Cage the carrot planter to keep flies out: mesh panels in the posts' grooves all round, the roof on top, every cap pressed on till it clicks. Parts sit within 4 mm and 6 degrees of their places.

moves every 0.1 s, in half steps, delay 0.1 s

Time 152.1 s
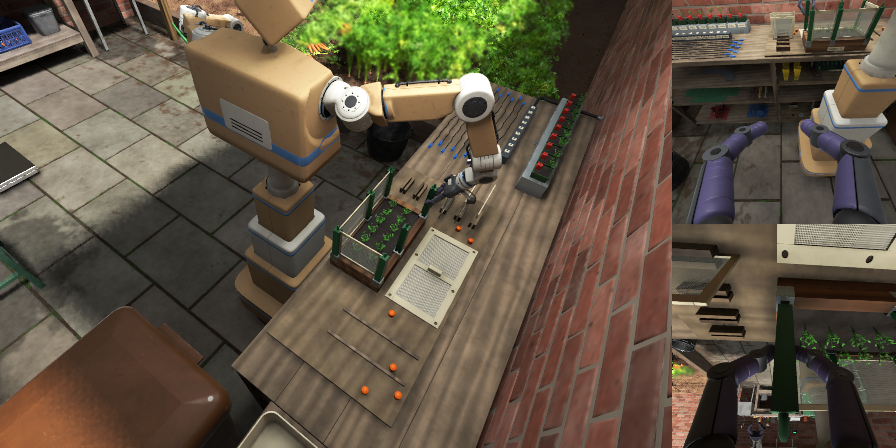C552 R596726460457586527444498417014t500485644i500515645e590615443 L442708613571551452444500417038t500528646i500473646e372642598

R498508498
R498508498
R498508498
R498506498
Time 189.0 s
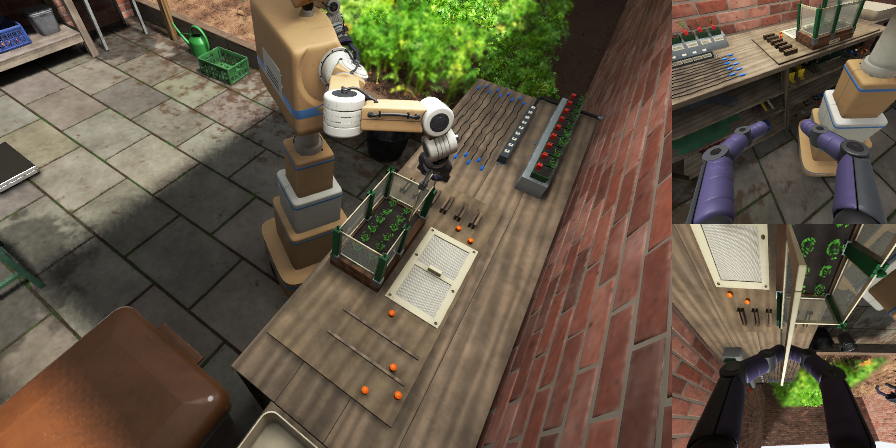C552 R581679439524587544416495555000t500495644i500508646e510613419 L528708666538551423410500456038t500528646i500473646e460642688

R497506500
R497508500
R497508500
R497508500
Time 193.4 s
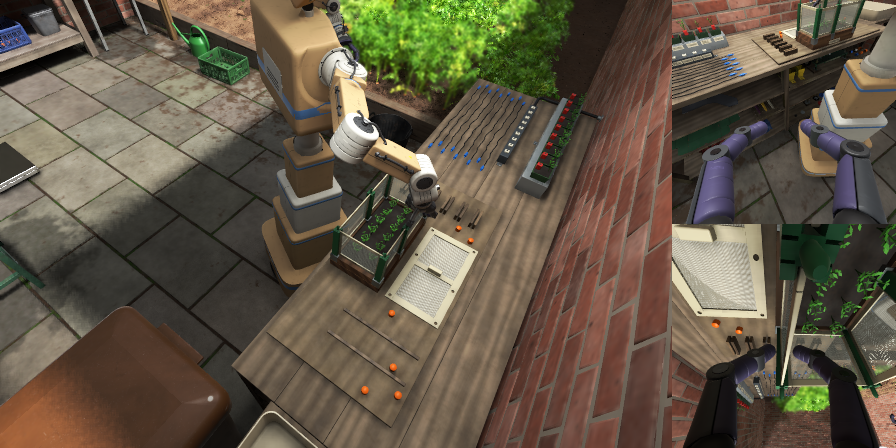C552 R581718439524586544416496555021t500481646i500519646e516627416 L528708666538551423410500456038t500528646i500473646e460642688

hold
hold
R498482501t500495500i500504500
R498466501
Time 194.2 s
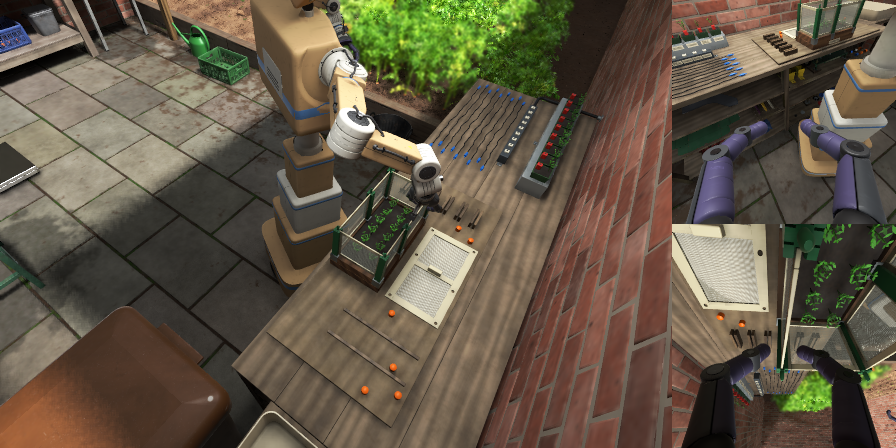C552 R582708438524587543416497554030t500476646i500523646e514623416 L528708666538551423410500456038t500528646i500473646e460642688

R534502460466460485500
R537520451459452483500
R536536450456446483500
R533544453457446484500
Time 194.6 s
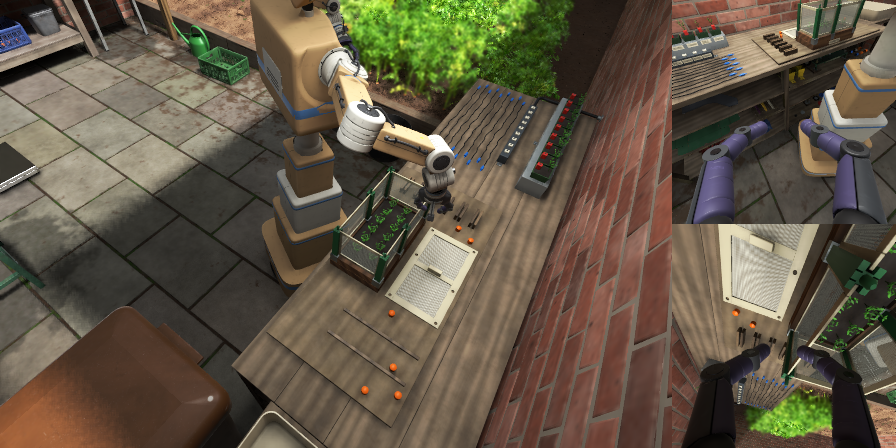C552 R589708428524594526404518522031t500476646i500523646e524620418 L528708666538551423410500456038t500528646i500473646e460642688

R530550455457446487500
R528554457457444490500
R524562458458442492500
R520568459458440494500
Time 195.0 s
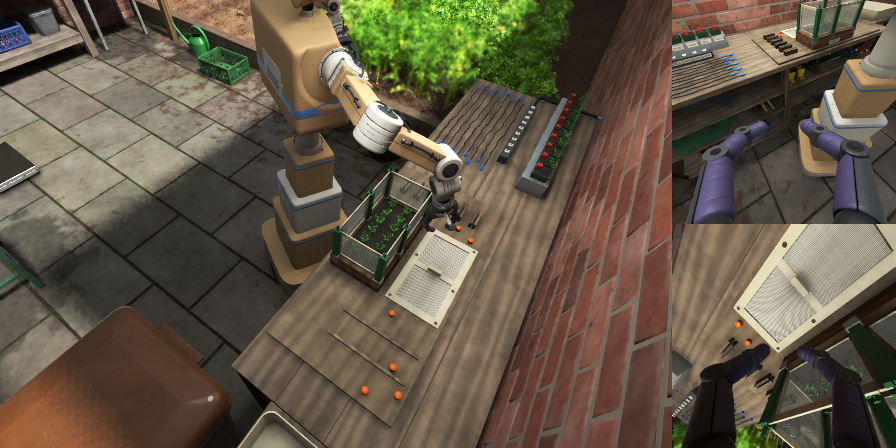C552 R596720419525597507407525475031t500476646i500523646e534623419 L527708666538551423410500456038t500528646i500473646e460642688

R514572461458442497500
R510578462457442500500
R504578468462448502500
R500574473467454502500
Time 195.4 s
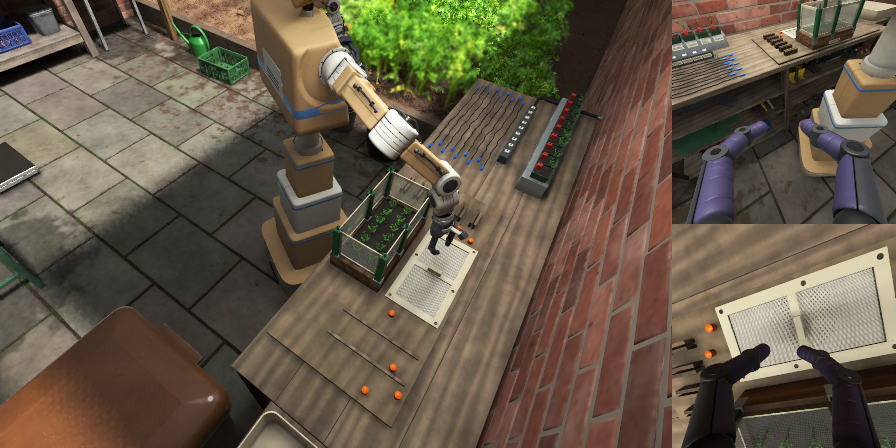C552 R600736410526596489427512433031t500476646i500523646e543630422 L528708666538551423410500456038t500528646i500473646e460642688

R497558481477468501500
R495540488487482501500
R496518495494492500500
R497504500
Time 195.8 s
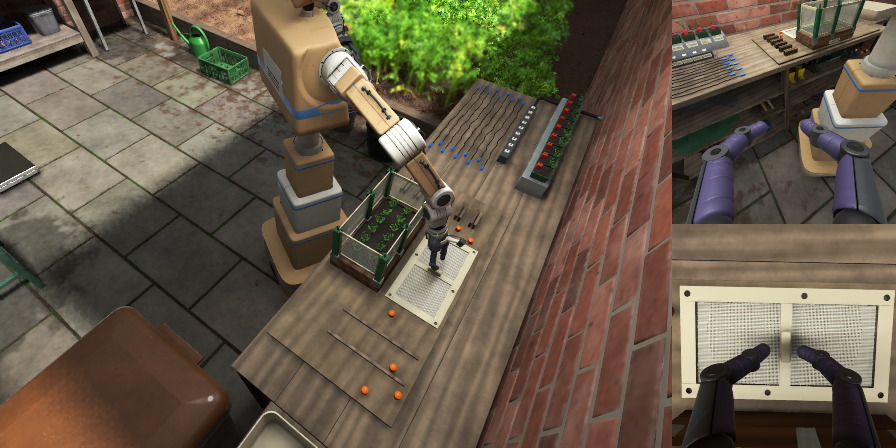C552 R600748406527594482443501418031t500476646i500523646e548636424 L528708666538551423410500456038t500528646i500473646e460642688

R497498500499500498500
hold
hold
R498510501
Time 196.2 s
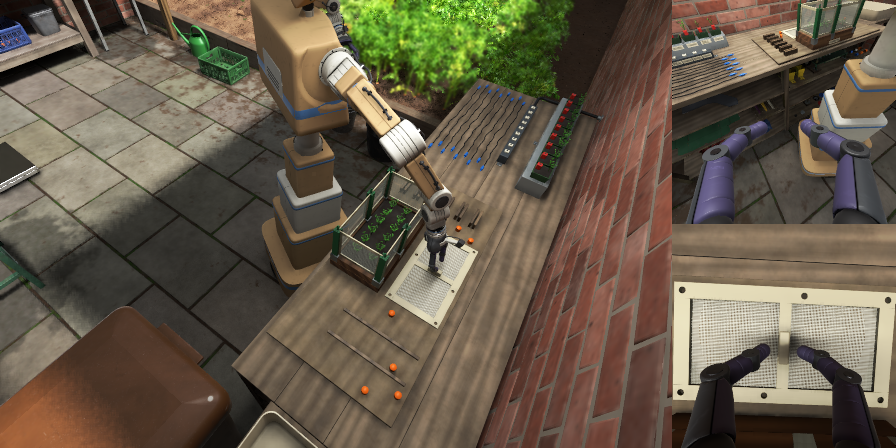C552 R600748406528594481443500418031t500476646i500523646e548636424 L528708666538551423410500456038t500528646i500473646e460642688

R498524501
R496536501
R496540501499502498500t500504500i500496500
R496536501
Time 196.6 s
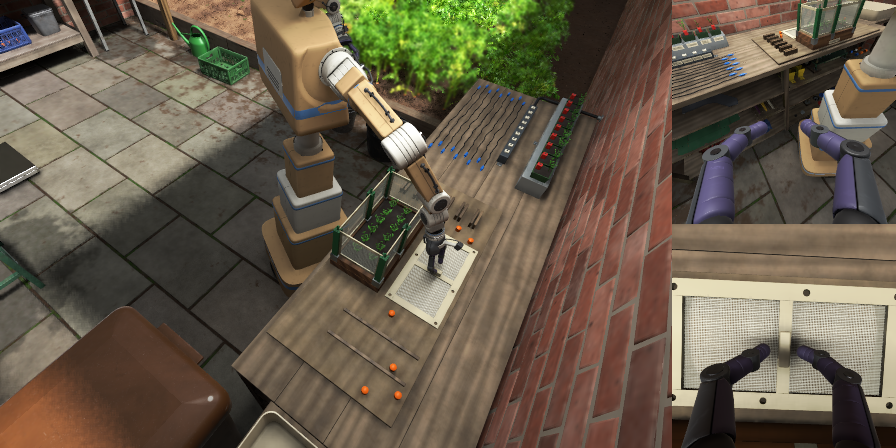C552 R599754406528594481443500418031t500476646i500523646e551642426 L528708666538551423410500456038t500528646i500473646e460642688

R497524500t500504500
R498512501t500504500i500496500
Rt500504500i500496500
Rt500504500
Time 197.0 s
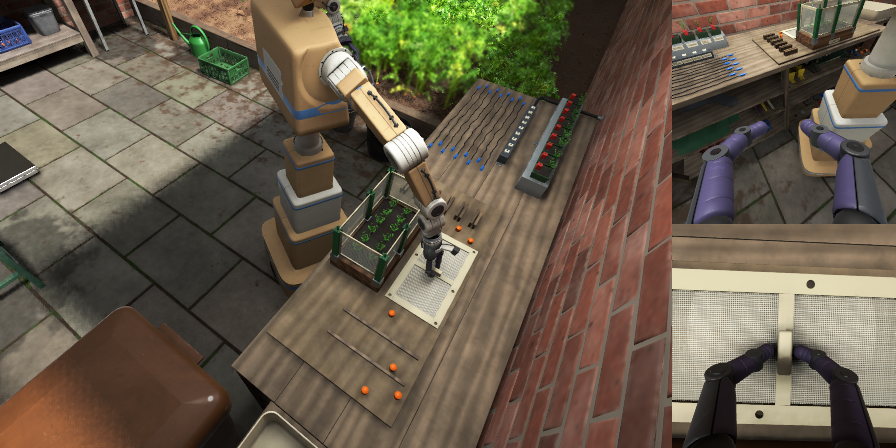C552 R599759406528594480442500418022t500480646i500519646e552645427 L528708666538551423410500456038t500528646i500473646e460642688

Rt500504500i500496500
Rt500504500i500496500
Rt500504500i500496500
Rt500506498i500491497
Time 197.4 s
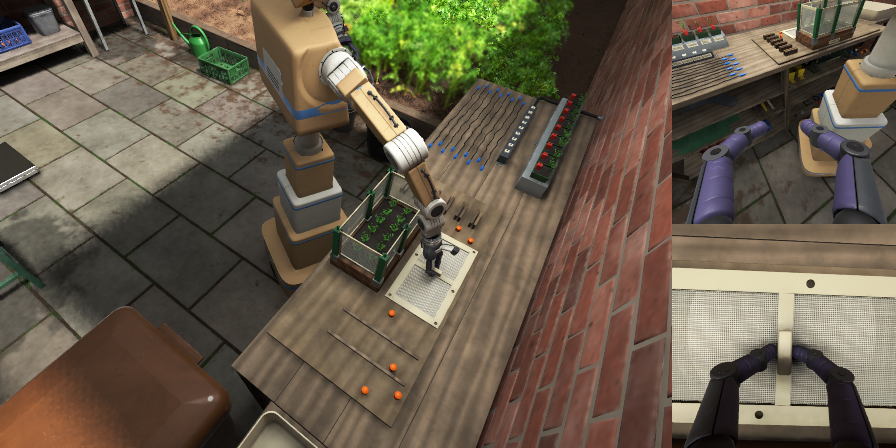C552 R599759406528594480442500418012t500486646i500515647e552645427 L528708666538551423410500456038t500528646i500473646e460642688

Rt500521489i500469483
R497494500t500533478i500454465
R497482500t500535476i500452461
R497466500t500535476i500451460
R497444500t500535476i500450459
R498422501
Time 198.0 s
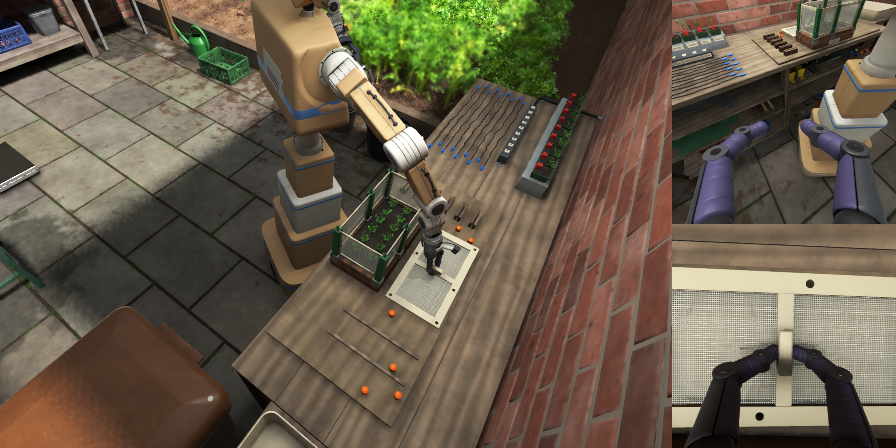C552 R599755406528594480442500418009t500489644i500514646e550640425 L528708666538551423410500456038t500528646i500473646e460642688

R499398498
R497380500e446436475
R497372500e439442479
R497372500e444454485
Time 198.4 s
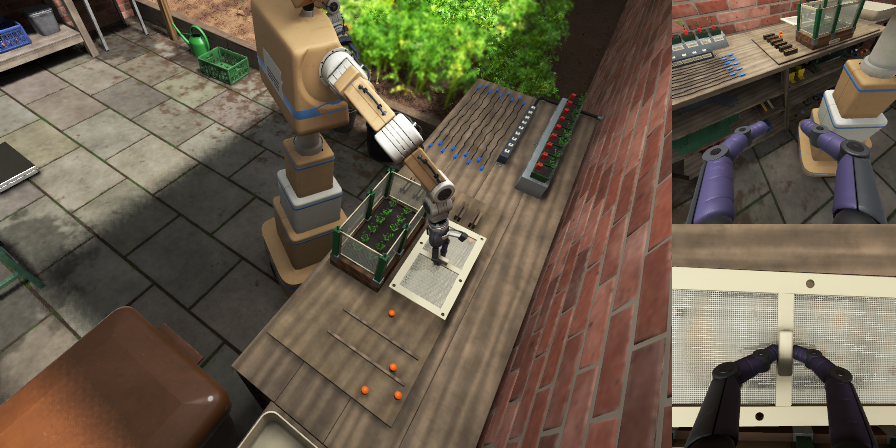C552 R599734406528594480442500418009t500489644i500514646e539626420 L528708666538551423410500456038t500528646i500473646e460642688

R497368500
R498370501
R494378502501508502500
R488392508501520502500
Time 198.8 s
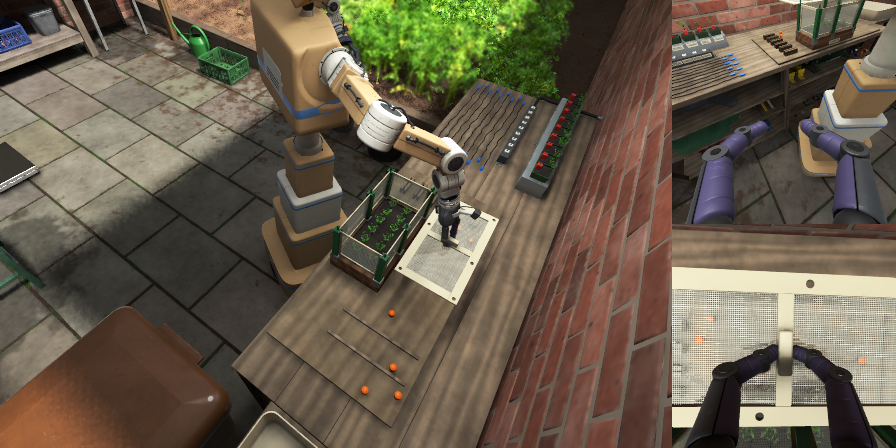C552 R599707406528594480442500419008t500489644i500514646e530617419 L528708666538551423410500456038t500528646i500473646e460642688

R481412514500540500500
R472436519500556500500e515470511
R467458523501564502500e526460517
R464470526501570502500e537456524
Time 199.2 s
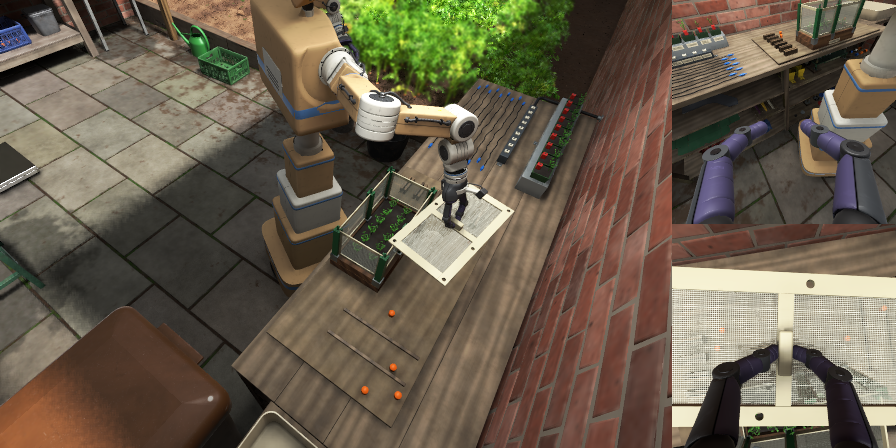C552 R596692409523594474424500435008t500489644i500514646e529613420 L528708666538551423410500456038t500528646i500473646e460642688

R463478527501572502500e539458527
R464484526501570502500e539458530
R464488523501570502500e539458532
R464492523500572500500e537458537
